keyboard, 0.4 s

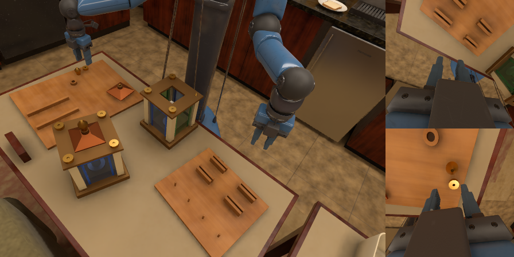R -397 690 907, 0 100 0, -89 1 45, 44. L 276 545 417, 0 100 0, -93 0 37, 28. Base. Camera 765, 10 77 63, 99 -13 0

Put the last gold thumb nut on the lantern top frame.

R> a5 f26 w8 q2
